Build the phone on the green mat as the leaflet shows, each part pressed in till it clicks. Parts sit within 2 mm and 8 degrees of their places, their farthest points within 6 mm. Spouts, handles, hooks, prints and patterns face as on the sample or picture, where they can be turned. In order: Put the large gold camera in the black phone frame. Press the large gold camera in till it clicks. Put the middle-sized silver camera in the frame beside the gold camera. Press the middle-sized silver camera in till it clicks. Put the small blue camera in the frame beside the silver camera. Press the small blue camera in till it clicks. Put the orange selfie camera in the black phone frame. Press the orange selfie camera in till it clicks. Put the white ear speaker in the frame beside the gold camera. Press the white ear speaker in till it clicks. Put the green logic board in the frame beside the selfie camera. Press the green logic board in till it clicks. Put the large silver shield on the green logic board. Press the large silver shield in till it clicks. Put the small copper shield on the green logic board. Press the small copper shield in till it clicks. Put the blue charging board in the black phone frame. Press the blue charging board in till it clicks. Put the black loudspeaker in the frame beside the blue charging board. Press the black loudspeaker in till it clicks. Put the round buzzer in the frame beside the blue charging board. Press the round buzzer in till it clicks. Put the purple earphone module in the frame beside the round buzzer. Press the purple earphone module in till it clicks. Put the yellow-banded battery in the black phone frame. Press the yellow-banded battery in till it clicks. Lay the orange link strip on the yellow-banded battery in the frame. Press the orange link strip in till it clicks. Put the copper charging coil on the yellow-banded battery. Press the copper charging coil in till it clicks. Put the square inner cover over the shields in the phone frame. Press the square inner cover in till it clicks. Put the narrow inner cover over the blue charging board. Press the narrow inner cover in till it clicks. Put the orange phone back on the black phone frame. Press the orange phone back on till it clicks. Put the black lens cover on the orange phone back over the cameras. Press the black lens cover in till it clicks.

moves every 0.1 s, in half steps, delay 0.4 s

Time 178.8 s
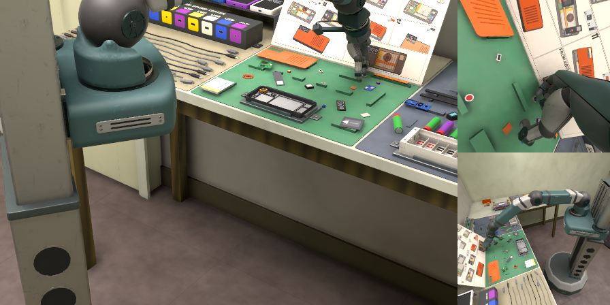C531 R579690660518594472533521592037t515511613i515582614m506543574e508592592

R500508500
R500504500
hold
hold
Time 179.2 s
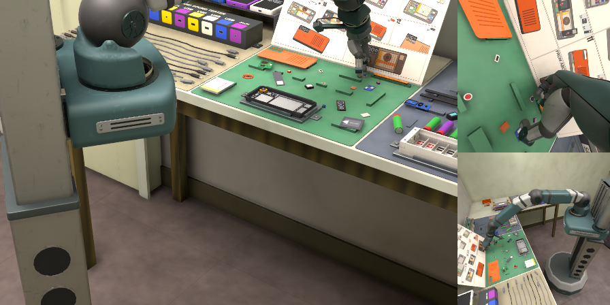C531 R580687660519594473532520592038t515511613i516583614m506543574e508590592

R499500494
R498500486
R497500482500502500500
R499498480
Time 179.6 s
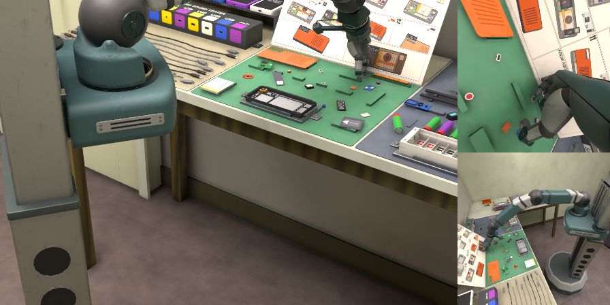C531 R580689660519594473532520592038t515511613i516583614m506543574e508590592

R499500480
R499500480500502500500
R498500478
R498500478500502500500
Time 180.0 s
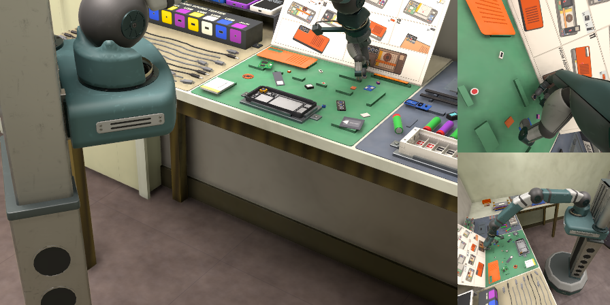C531 R579689657519594472533520592038t515511613i516583614m506543574e508588591

R497498480500502500500
R497498482498502502500i500497500
R496496489
R498492498i501492500
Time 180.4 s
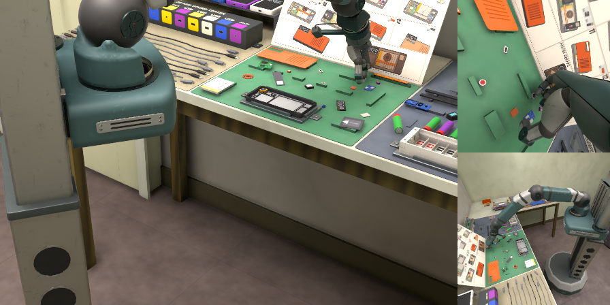C531 R579689653519594472534520592038t515511613i516584614m506543574e508584590

R497482505i502491500
R495474505i502491499
R493480505
R498492502i500501500
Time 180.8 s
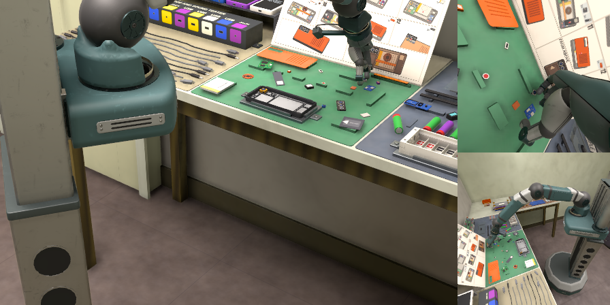C531 R579688650517594472536521591040t515511613i514588615m506543574e509582589

Ri500503500
Ri500504500
R500498500502500498500t501504495i501496493
R502498502504502497500t501512493i501489494
